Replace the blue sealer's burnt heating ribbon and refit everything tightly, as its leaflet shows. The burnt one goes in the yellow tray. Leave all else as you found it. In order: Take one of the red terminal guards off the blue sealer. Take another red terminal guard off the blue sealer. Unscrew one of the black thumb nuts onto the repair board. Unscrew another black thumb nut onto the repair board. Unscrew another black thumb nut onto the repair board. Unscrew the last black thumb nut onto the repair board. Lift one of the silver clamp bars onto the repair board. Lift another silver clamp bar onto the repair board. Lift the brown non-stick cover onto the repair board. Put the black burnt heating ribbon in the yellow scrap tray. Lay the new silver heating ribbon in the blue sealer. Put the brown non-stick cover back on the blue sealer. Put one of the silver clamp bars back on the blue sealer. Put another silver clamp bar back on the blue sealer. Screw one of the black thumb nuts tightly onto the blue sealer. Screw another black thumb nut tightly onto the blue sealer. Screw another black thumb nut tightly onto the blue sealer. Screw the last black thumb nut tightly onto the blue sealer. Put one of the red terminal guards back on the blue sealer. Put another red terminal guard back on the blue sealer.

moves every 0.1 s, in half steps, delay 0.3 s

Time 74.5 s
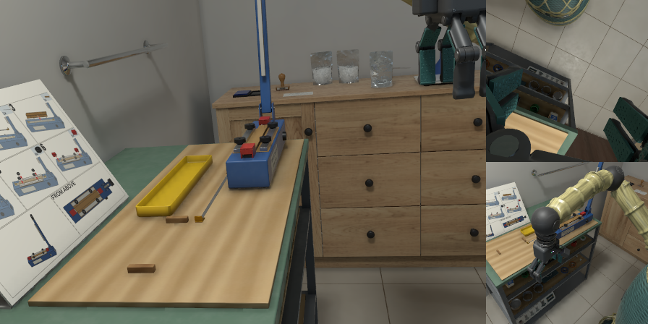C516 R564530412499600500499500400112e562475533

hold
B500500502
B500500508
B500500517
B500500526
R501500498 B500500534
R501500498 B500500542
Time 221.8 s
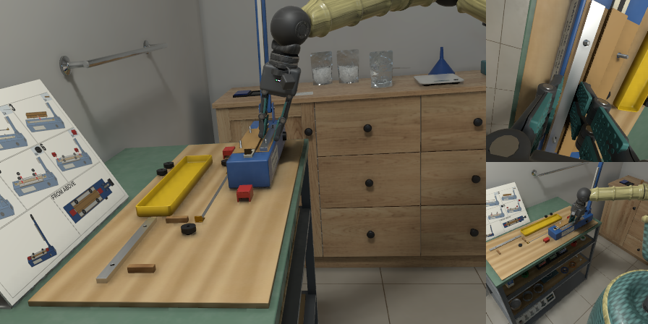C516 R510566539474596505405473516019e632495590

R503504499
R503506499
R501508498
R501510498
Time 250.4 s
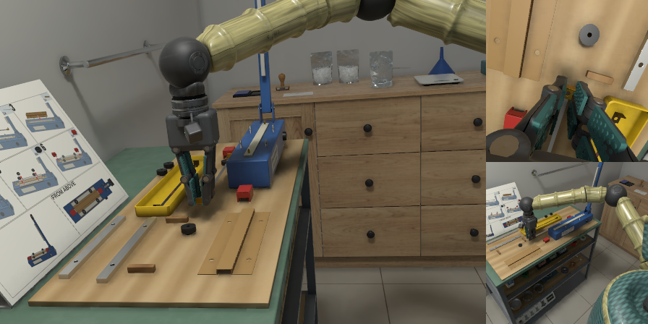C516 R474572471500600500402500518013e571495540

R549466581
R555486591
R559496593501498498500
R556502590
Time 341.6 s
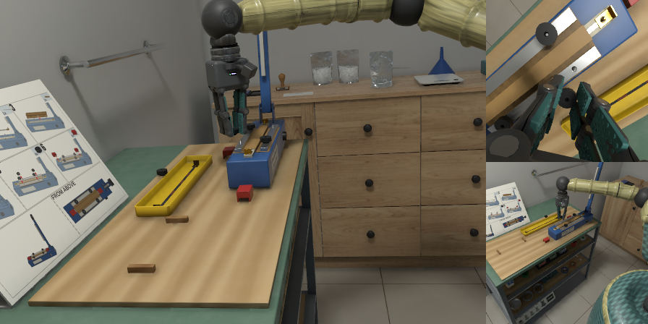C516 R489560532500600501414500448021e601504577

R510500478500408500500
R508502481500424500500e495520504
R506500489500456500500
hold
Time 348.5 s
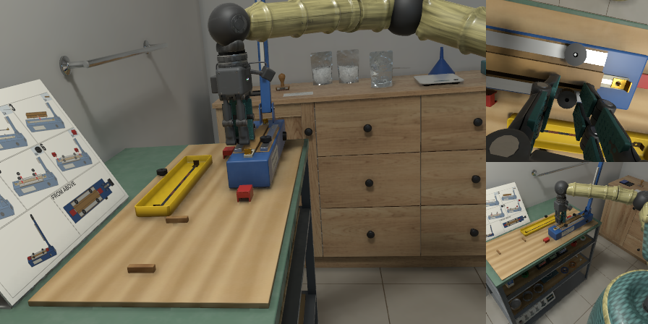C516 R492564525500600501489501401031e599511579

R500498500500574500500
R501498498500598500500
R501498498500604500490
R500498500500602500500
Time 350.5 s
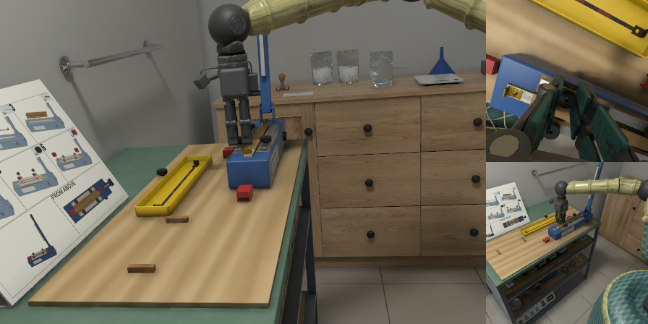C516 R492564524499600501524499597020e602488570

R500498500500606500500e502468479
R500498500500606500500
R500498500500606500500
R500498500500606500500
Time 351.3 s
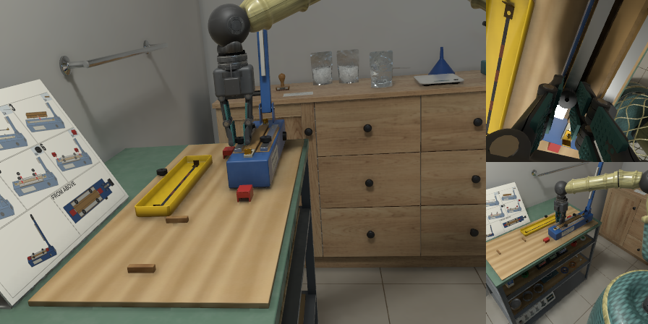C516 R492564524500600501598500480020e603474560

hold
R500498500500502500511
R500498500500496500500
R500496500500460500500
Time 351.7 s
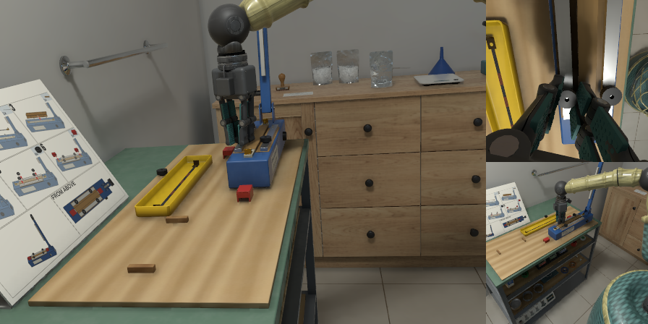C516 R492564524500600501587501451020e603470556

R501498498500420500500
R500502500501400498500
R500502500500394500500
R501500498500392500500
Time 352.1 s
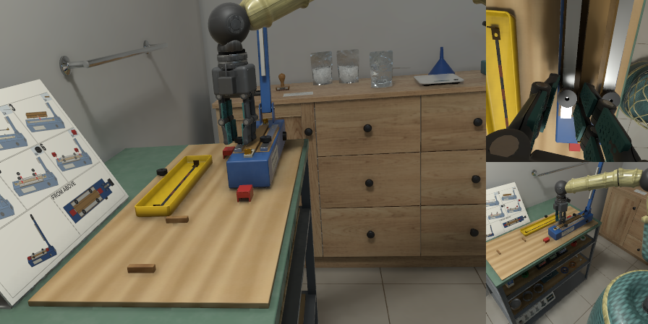C516 R492564524500600501598501479032e603473559

R502500501500394500500
R500500500500394500500
R501500498500394500500
R499500497500394500500
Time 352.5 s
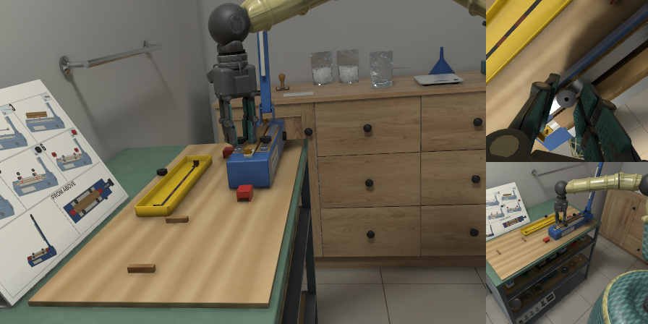C516 R492564525500600501588500548032e603479564

R498502499500394500500
R500500500500394500500
R502500501500396500500
R501500498500398500500
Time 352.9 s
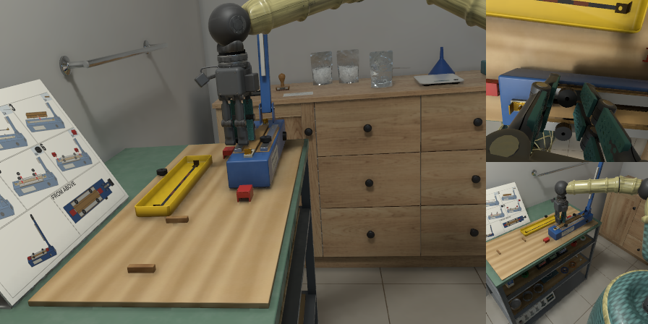C516 R492564524499600501516499599032e602489571

R499500497500400500500
R498500499500398500500
R500500500501398498500
R500500500501400498500
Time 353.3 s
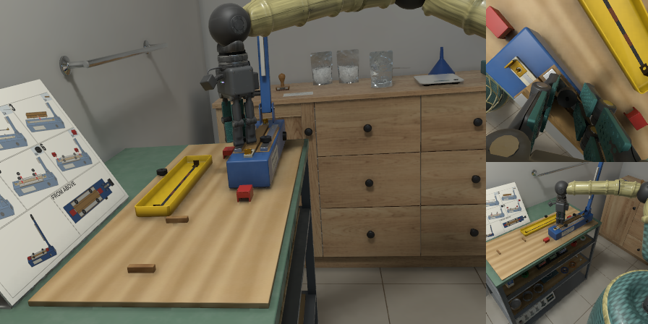C516 R492564524499600500441499581032e602495574

R501500498500400500500
R501500498500398500500
R501500498500398500500
R498500499500398500500
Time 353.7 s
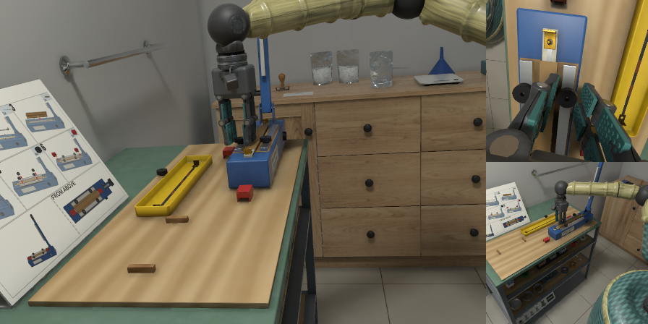C516 R492564525500600501401500516032e601501576

R500500500500398500500
R500500500500400500500
R500500500501400498500
R501500498501398498500e494526506
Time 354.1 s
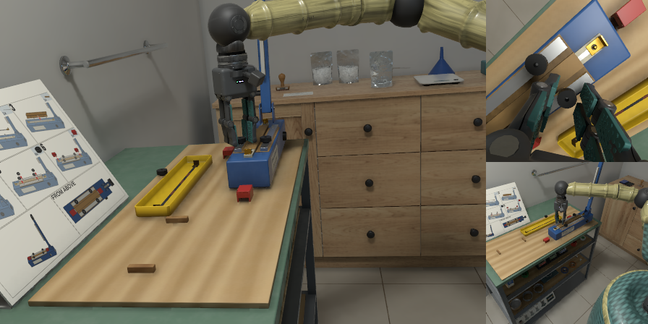C516 R492564524500600501419500442032e600506578

R501500498500398500500
R500500500500418500481
R498500499500456500500
R499500497500506500500
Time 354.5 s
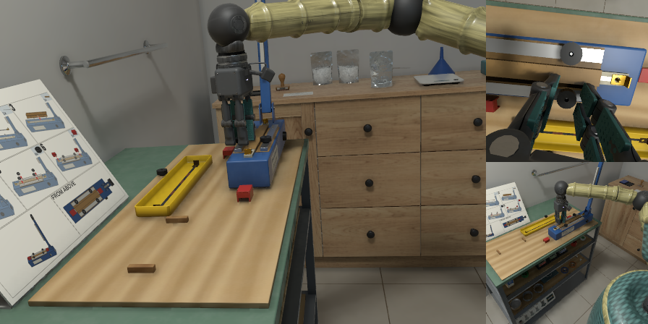C516 R492564524500600501473501404032e599509579

R500500500500558500500
R500500500500590500500
R500500500500602500500
R500500500500602500500
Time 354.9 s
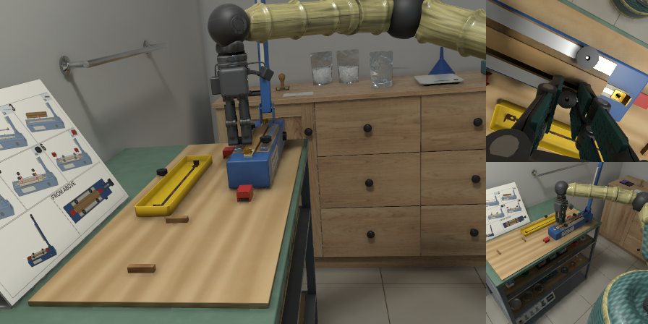C516 R492564524500600501482501402021e599510579

R500500500500602500500e503482495
R500500500500602500500
R500498500500602500500
R500498500500602500500
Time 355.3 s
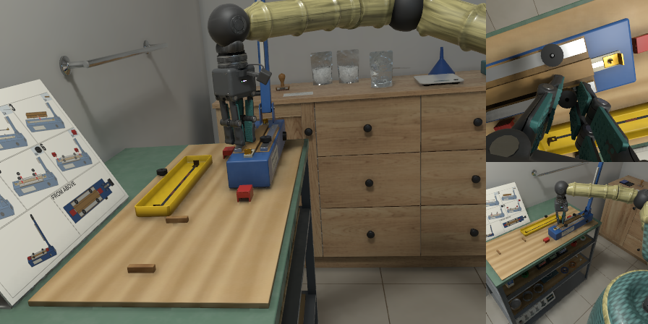C516 R492564524500600501418500442021e600506578

R500498500500602500500e503482495
R500498500500600500500
R500498500500600500500
R500498500500602500500
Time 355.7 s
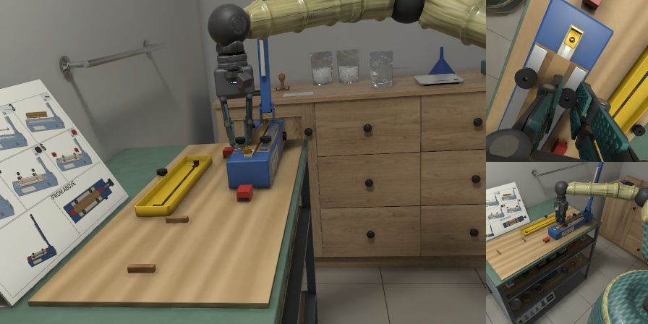C516 R492564524500600500401500517021e601501577

R500498500500602500500
R500498500500602500500
R500498500500602500500
R500498500500604500500
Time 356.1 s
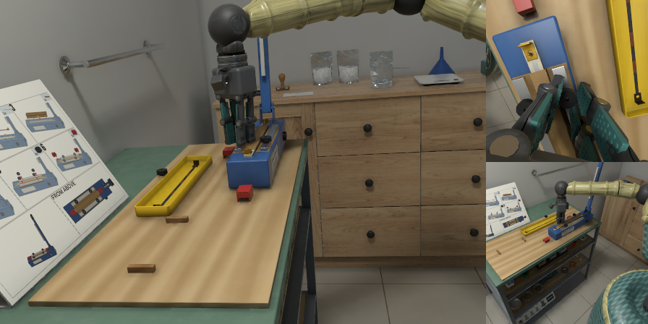C516 R492564524500600500434500575021e601497575

R500498500500604500500
R500498500500606500500e502472483
R500498500500606500500
R500498500500606500500
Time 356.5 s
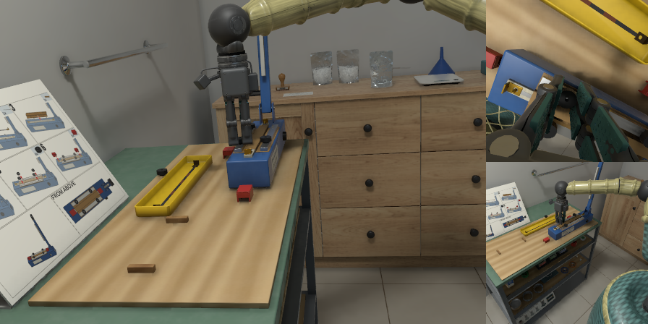C516 R492564524499600500516500599021e602489571

R500498500500608500500
R500498500500608500500
R500498500500606500500
R500498500500606500500
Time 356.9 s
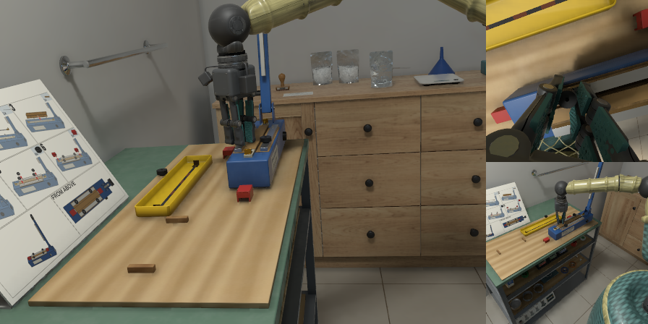C516 R492564525499600501583500556021e603482566

R500498500500604500500
R500498500500598500510
R500498500500568500500e500480479
hold
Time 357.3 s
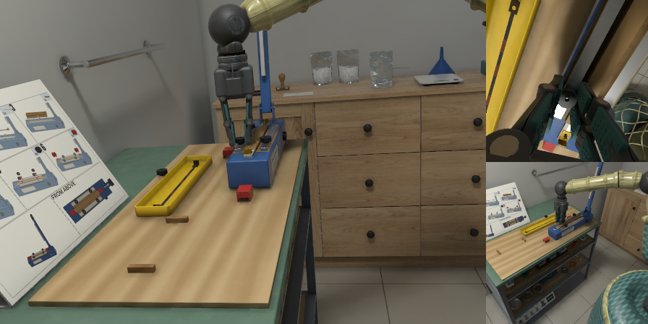C516 R492564525499600501599501488021e603475561

R501500498500472500500
R501500498500426500500
R500502500501402498500
R500500500500396500500
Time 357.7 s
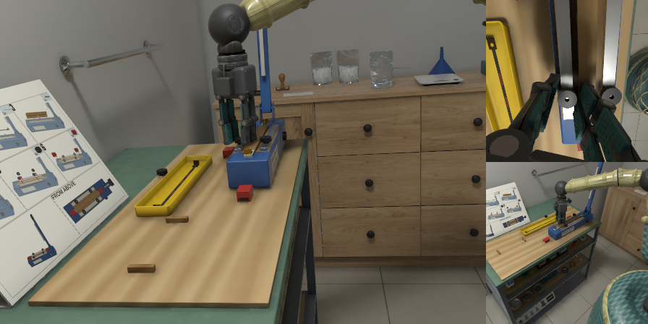C516 R492564524499600501591501459031e603472558

R501500498500394500500
R500500500500394500500
R498500499500394500500
R500500500500394500500
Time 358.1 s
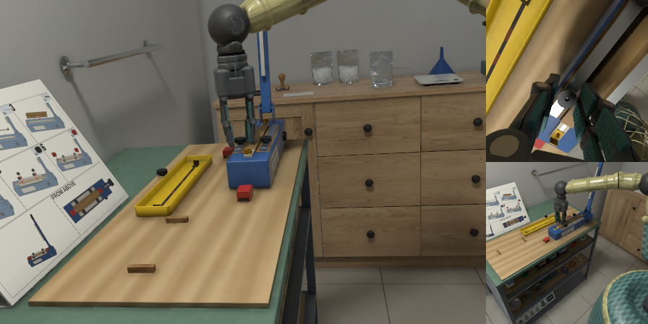C516 R492564525500600501594500534031e603480565

R501500498500392500500
R501500498500392500500
R500500500500394500500
R500500500500396500500
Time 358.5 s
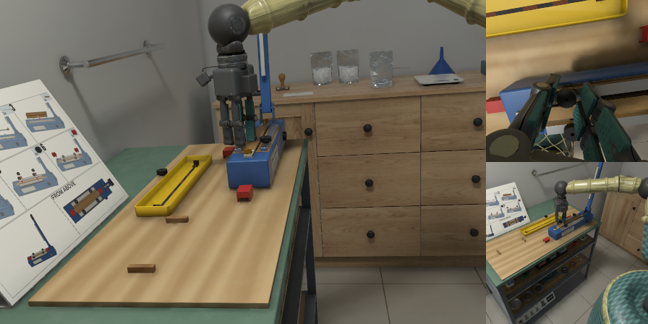C516 R492564524500600501539499592031e602488570

R501500498500398500500
R498500499500400500500
R500500500500398500500
R500500500500398500500
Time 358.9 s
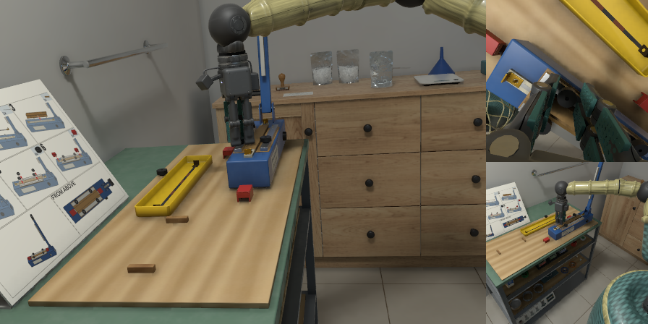C516 R492564525499600501461499592031e602494574

R501500498501398498500
R499500497501398498500
R499500497500400500500
R500500500500400500500
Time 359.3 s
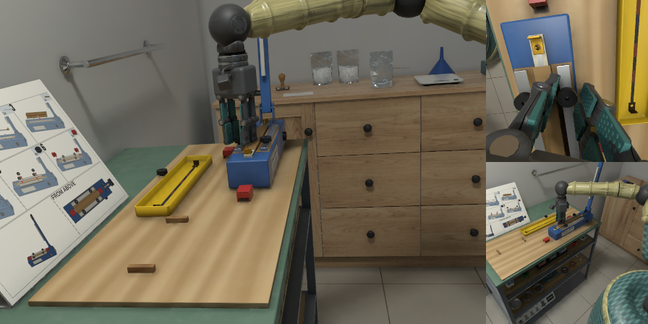C516 R492564525500600501408499538031e601500576

R500500500500398500500
R500502500500398500500
R500500500500398500500
R500498500501400498500
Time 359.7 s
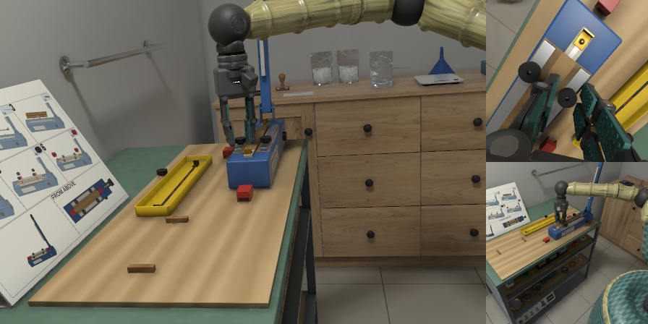C516 R492564524500600501407500463031e600505578

R501500498501400498500
R501500498500398500500e496524507
R500498500500412500482
R500502500500448500500
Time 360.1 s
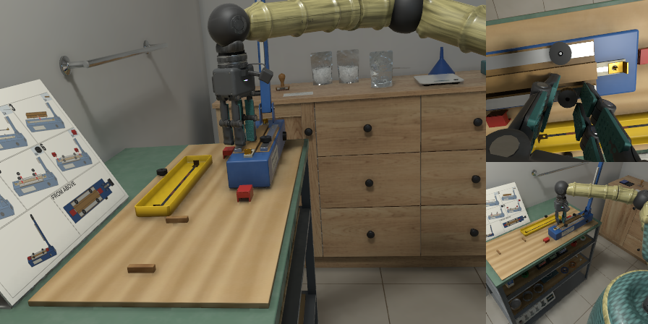C516 R492564525500600501451501413031e600508579

R499500497500480500500
hold
hold
R500500500500544500500
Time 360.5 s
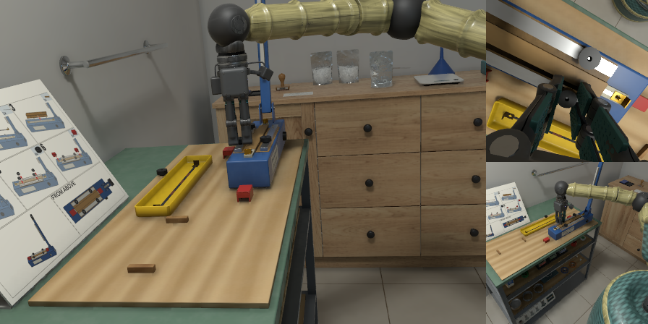C516 R492564524500600501502501400021e599512580

R500500500500588500500
R500500500500602500500
R500500500500604500500e502486496
R500500500500602500500
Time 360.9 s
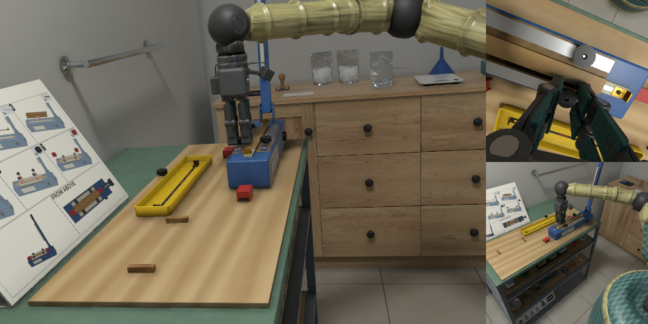C516 R492564524500600501471501404021e599510579

R500500500500600500500
R500500500500602500500
R500500500500602500500
R500500500500602500500
